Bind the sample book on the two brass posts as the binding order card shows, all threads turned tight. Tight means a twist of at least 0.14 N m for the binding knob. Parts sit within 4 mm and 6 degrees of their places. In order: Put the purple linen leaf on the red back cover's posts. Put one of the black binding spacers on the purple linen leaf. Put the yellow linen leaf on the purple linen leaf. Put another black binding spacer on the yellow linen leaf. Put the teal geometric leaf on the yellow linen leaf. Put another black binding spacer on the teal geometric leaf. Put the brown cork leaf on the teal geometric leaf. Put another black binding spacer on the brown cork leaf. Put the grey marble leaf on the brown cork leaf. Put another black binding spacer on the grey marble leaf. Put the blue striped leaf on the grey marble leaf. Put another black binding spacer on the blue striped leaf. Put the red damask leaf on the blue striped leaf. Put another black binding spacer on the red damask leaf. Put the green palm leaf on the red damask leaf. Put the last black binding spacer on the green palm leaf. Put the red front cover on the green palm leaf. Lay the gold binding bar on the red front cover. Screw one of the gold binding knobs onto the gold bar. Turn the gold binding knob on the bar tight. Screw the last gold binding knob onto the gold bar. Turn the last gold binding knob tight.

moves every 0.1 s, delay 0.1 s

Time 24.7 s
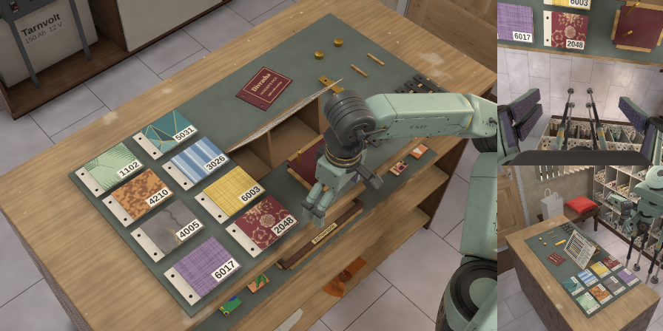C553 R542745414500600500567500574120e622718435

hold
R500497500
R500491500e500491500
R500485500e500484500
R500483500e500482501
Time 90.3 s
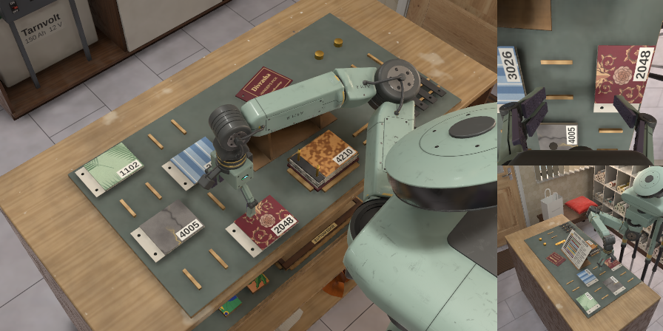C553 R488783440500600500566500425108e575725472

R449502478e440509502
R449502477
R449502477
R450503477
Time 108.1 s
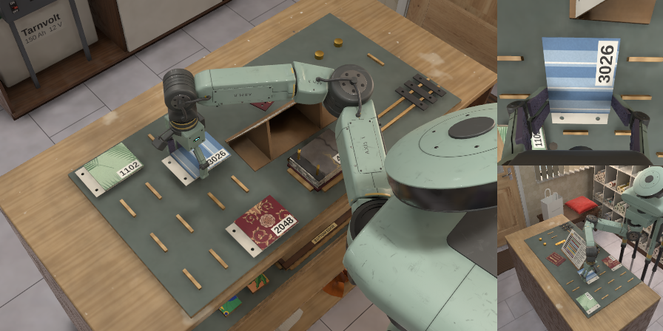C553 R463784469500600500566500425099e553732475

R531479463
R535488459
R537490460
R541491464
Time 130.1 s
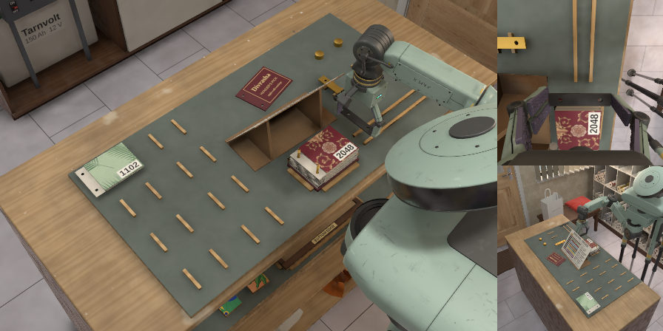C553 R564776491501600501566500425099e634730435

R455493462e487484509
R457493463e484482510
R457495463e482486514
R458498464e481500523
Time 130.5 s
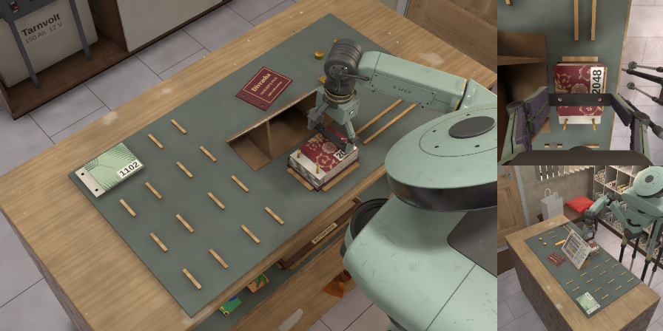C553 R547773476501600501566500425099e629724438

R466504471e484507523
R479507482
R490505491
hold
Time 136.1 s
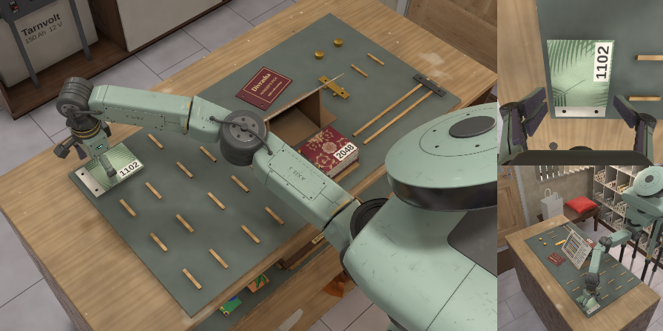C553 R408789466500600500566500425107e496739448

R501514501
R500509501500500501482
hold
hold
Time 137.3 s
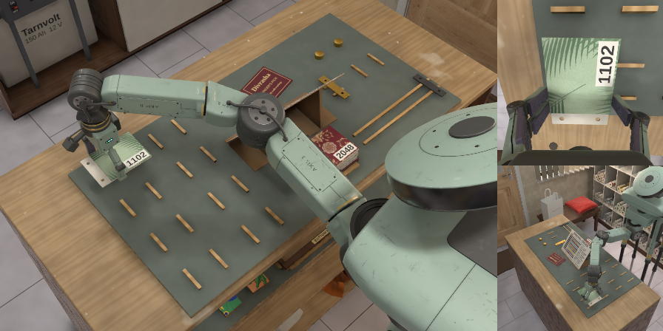C553 R418779463499600501566502425099e508731456

R559497482
R559497482
R557497482
R557498481e547505517
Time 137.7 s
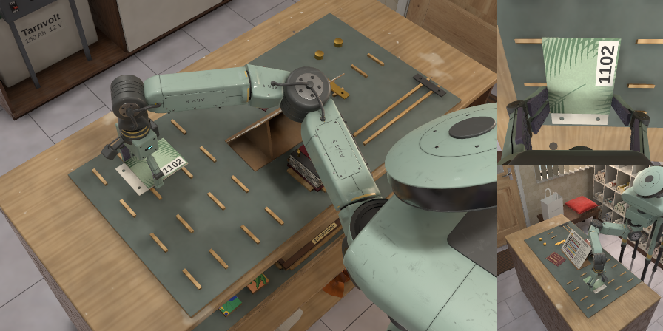C553 R441777456498600501566502425099e531725467

R557497482e546508515
R558497482e548505511
R558497483
R560497485
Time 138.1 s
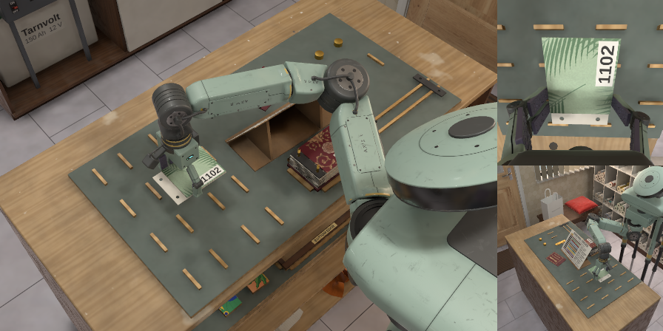C553 R466776448498600501566502425099e556725473

R560497491
R558497497
R558497503
R558496511e560505488
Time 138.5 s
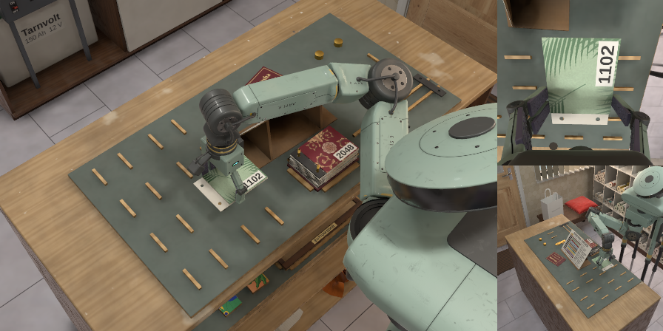C553 R488775444498600501566502425099e574726472

R558496518e563507484
R554497525e558512482
R552497530e554515479
R551497534e552509473
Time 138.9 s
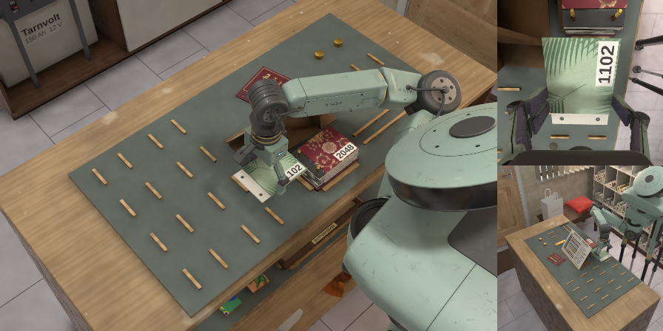C553 R513773452499600500566501425099e604731464

R550497535e549498466
R548498535500500499500e543498467
R546501534e536499468
R535505528e526497474
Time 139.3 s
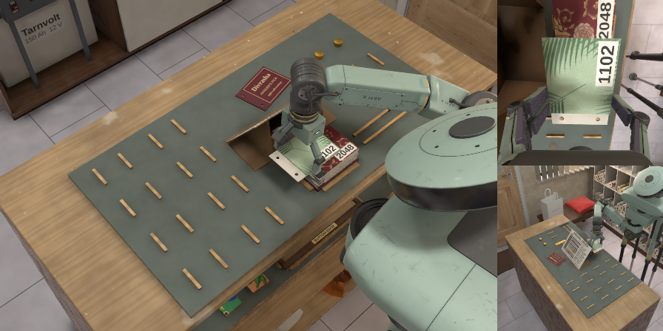C553 R531772464499600500566500425099e619731454

R524508519e516497482
R510505509
R504502503
hold
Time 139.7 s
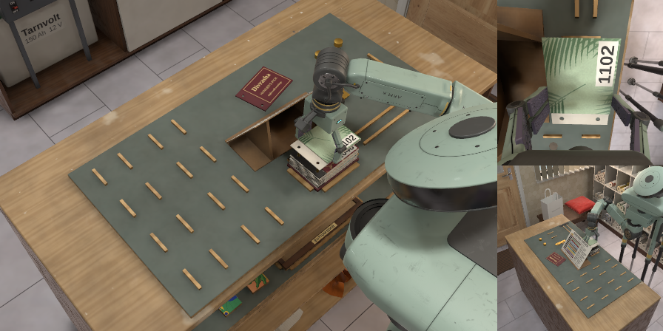C553 R541774472499600500566500425099e626731446

R500500500
hold
R499502500500499499500
R500504500
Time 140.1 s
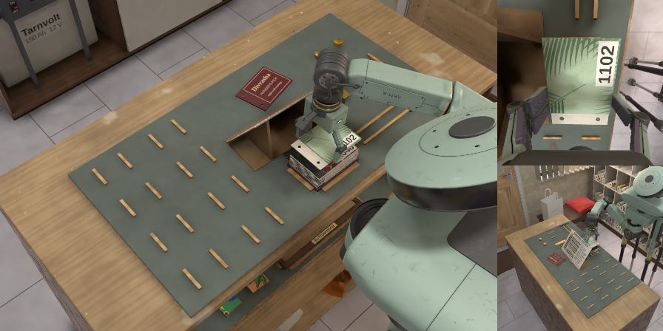C553 R542775472500600500567500425099e626731446

R500507500
R500509500
R500513500
R500515500
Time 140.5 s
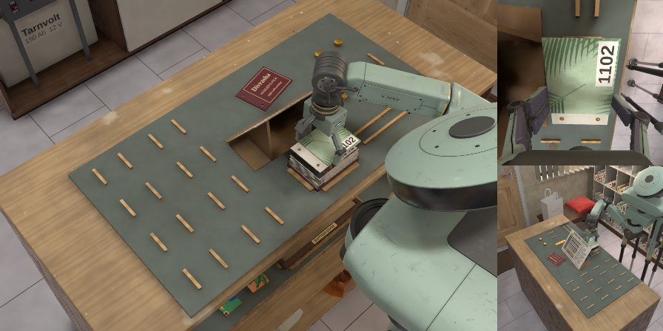C553 R542778472501600500567500426099e626732447

R500512500
R500507500500499500510
R500503500500499500508
hold
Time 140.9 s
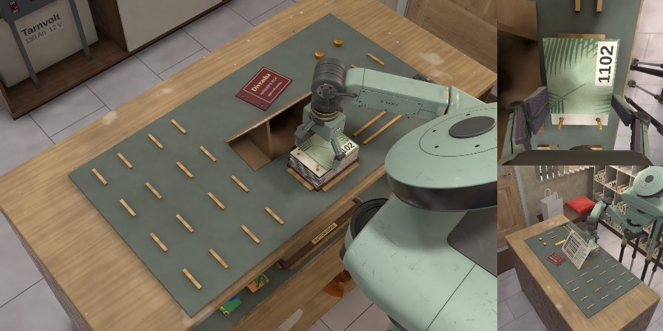C553 R542782473501600500567500426103e627735447

R500501500
hold
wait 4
R504493504
R510487509
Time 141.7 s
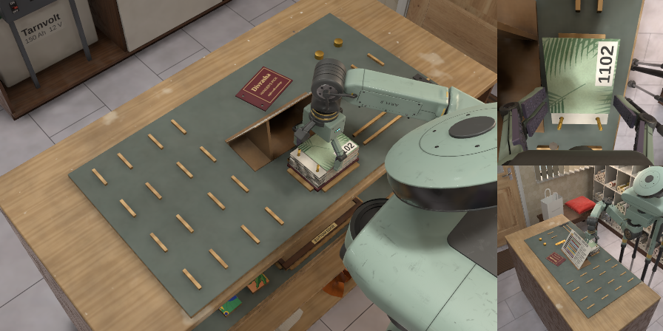C553 R542782473501600500568499426108e627735447

R521485519
R532489528500501500500e513494482
R539495534e514490478
R541499536e513495481
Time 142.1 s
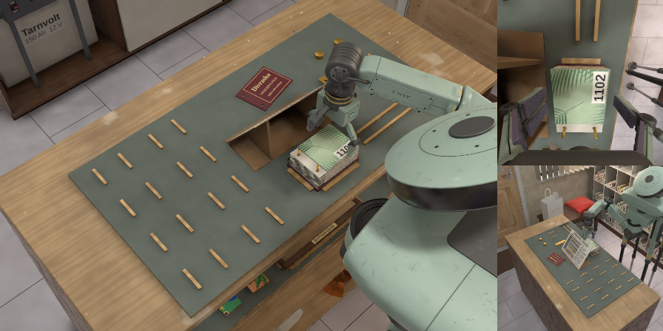C553 R552777481500600500567499426107e630734443

R542503536501500500500
R543505537
R543506537
R542506536e503497494
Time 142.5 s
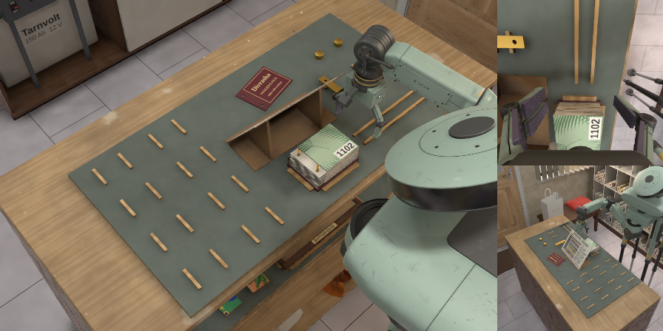C553 R569778496500600500567500426108e635735437

R542506536e501490494
R543505537e499494499
R542505536
R543506537
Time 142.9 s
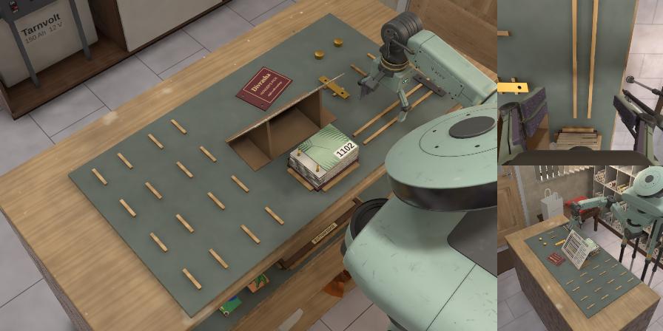C553 R587780511500600500567500426107e635734436

R541505536
R542505537
R542505537501501499500
R542506537
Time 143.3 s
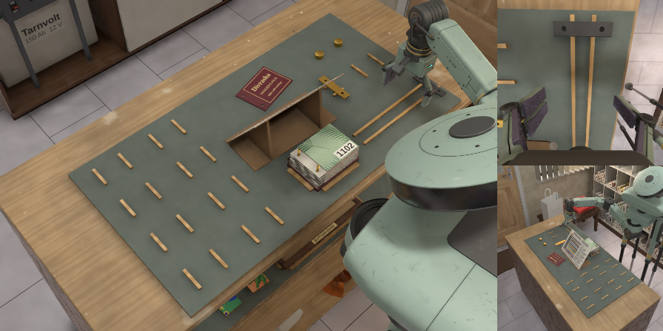C553 R604783525499600499567500426107e633737440

R540507536
R537509533
R528512526
R517513516
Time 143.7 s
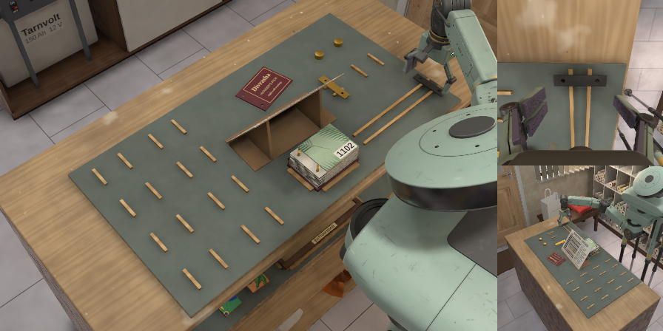C553 R621786539499600499566500425107e627739449

R507508508
hold
R499500501
hold
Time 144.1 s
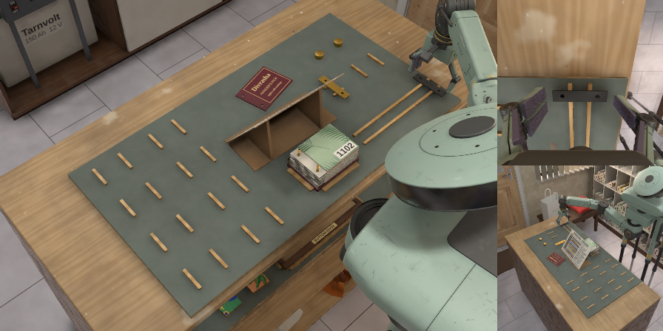C553 R624789541500600500566500425108e624741452

R499501500
R498506500
R498512499
R498512499
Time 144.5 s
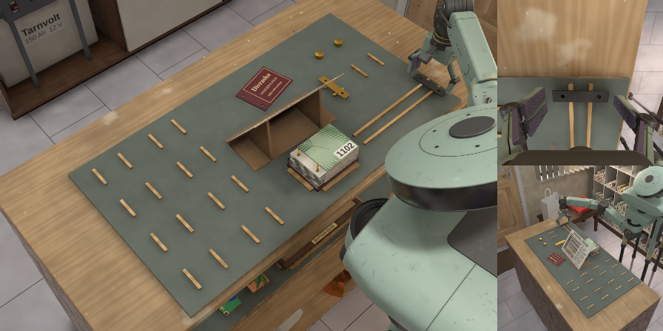C553 R623790541500600500566500425107e624742452

R500508499500500500482
R500503500
hold
hold
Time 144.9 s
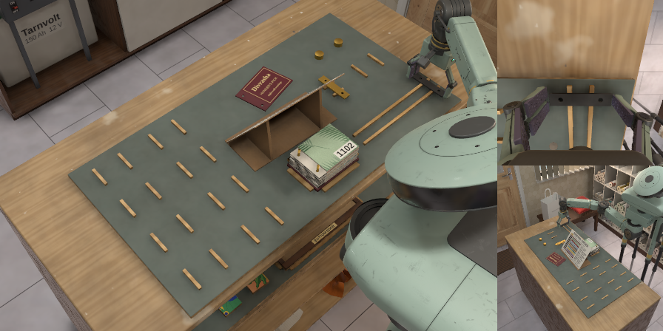C553 R623793541500600500566500425100e625743451

hold
hold
hold
R499491499
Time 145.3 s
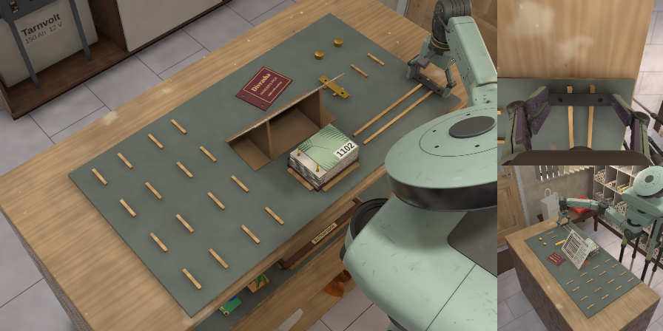C553 R623793541500600500566500425099e625743451

R497482497
R487475489
R476476480
R465482470
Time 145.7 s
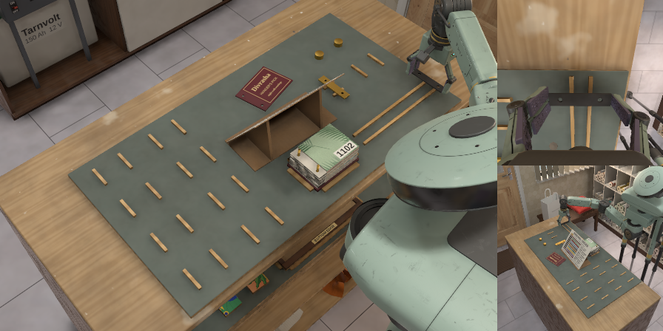C553 R619786538500600501566500425099e626740450

R461490465
R458494463
R457494463
R457494462
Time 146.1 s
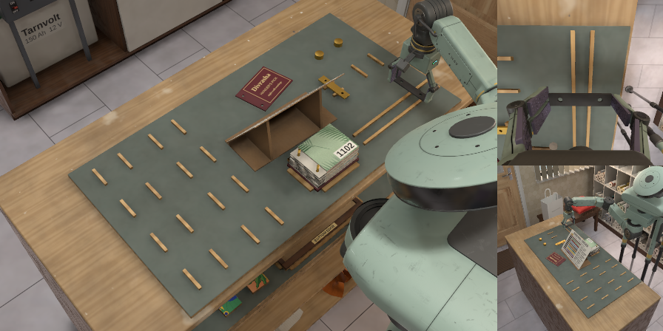C553 R603781525501600501566500425099e632736441

R457494463
R457494463
R456494463
R457494462
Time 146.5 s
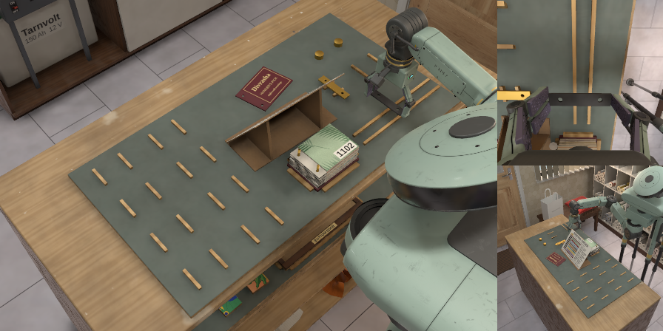C553 R586779510501600501566500425099e635734436

R457494463
R457494463
R456494463
R457493463e492487504
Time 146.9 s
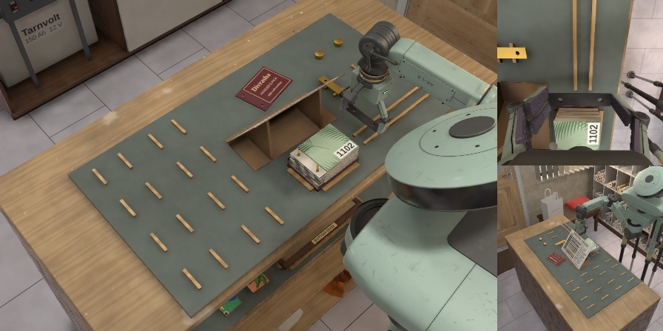C553 R568776495501600501566500425099e635730435

R457493463499500501500e489485506
R456493463e487485509
R455494463e485488513
R457496463499500501500e483501522
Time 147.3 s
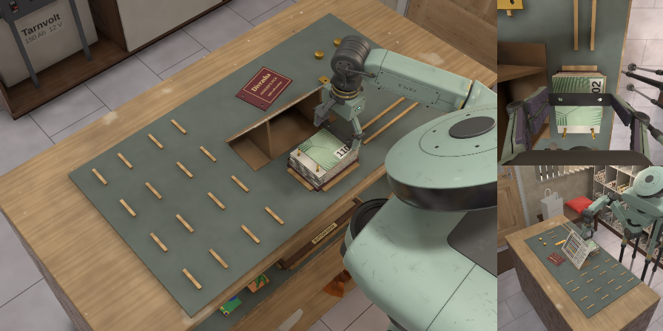C553 R551774480501600501566500425099e630724437

R459499465e482503524
R468504473
R479507482
R490505491
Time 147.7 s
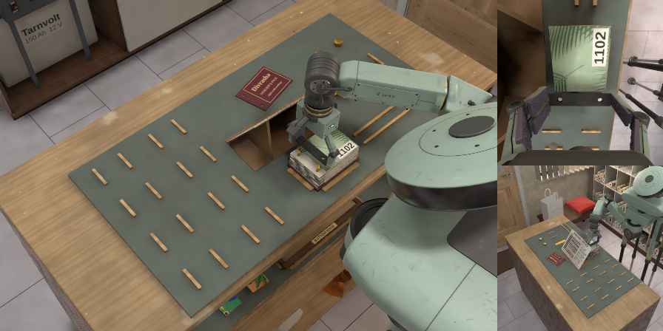C553 R535774467501600500566500425099e622723446

hold
R500500500
hold
hold
R499502501
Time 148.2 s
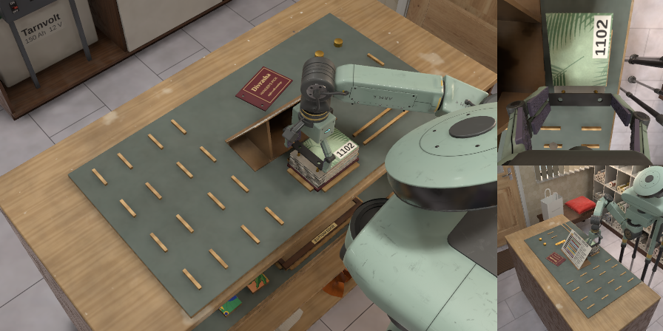C553 R535775466500600500566500425099e622723446

R499504501
R499506500
R500508500
R500512500
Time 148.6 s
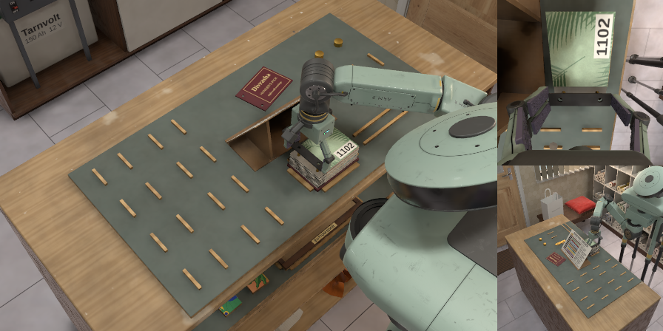C553 R534776466500600500566500425099e622723447

R500515500
R500511500
R500506500500500500510
R500502500500500500508
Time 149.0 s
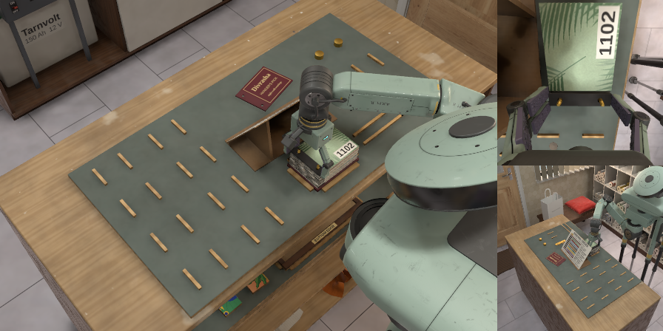C553 R534781466500600500566500425099e622725447

R500501500
R500501500
hold
hold
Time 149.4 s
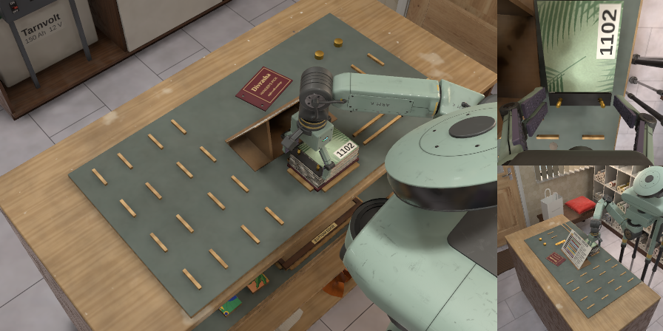C553 R534782466500600500566500425107e622726447

hold
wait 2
R500493500
R500484499
R500470496
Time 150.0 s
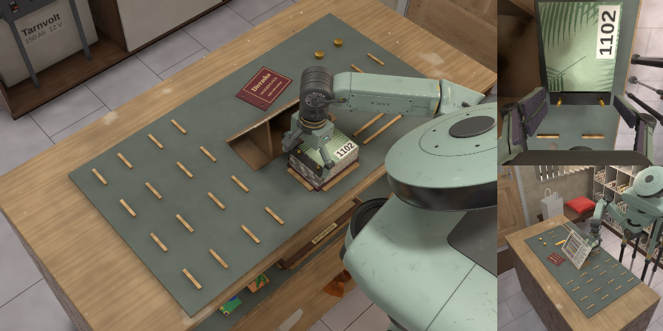C553 R534780466500600500566500425108e622725447

R500460493
R499453489e495494501
R499452487e493498505
R499454486e492496506
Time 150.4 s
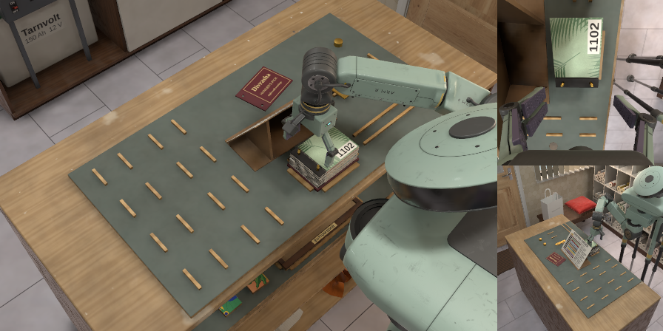C553 R534764463500600501566501425108e621721446

R499456486e490493506
R499465488e491495506
R500479493e492500507
R500490497e495503506
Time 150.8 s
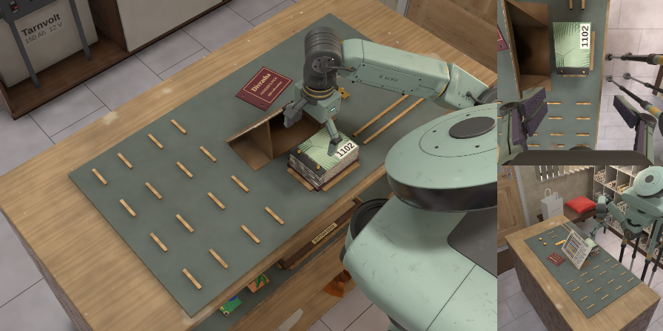C553 R534748458500600501566501425107e618719448

hold
hold
R500500500
hold
Re497508508
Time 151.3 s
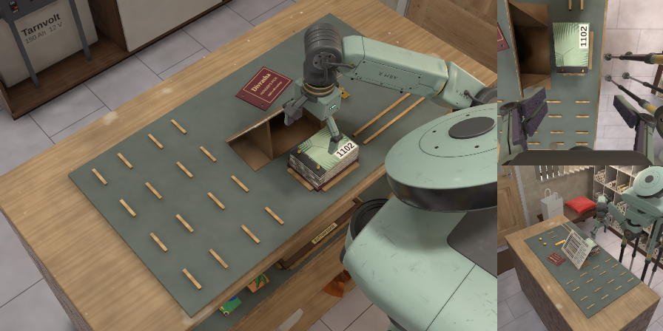C553 R534746457500600500566500425107e617720450

Re495513512
hold
hold
hold
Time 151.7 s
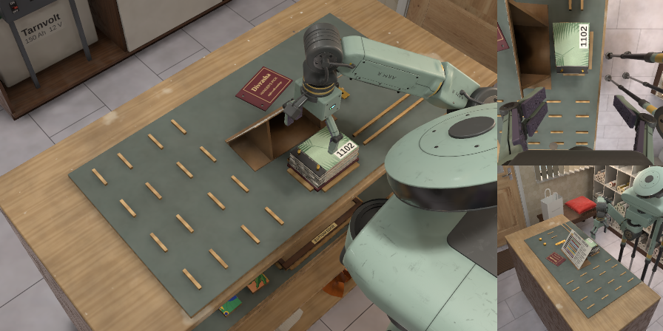C553 R534746457500600500566500425108e615723453

B499499500
B500495500
B500488500
B501480500
B502472500
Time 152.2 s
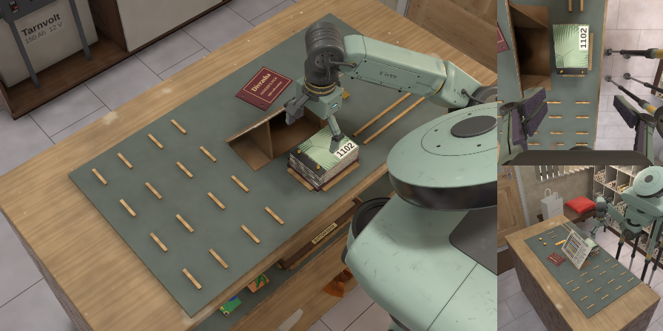C553 R535746458500600500566500425108e617723454

B502467500
B502462500
B502460499
B502458499
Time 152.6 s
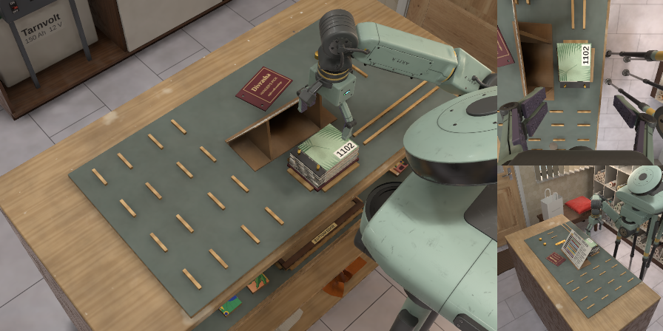C553 R543746468500600500566500425108e625723464

B502457500
B502458500
B502462500
B502467499
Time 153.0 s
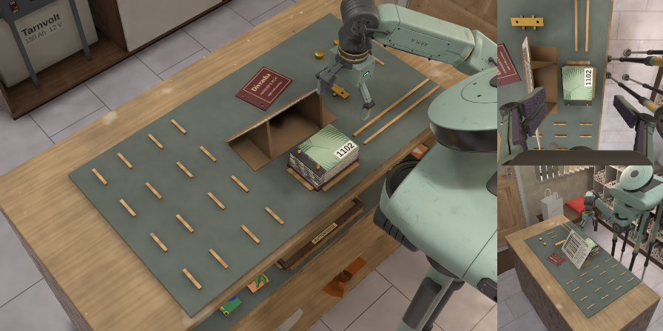C553 R555746482500600500566500425108e636723477

B502472500
B502477500
B501484500
hold
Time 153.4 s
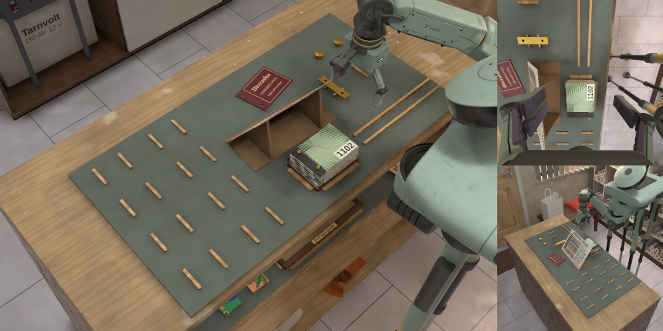C553 R562746492500600500566500425108e644723487

hold
hold
hold
hold
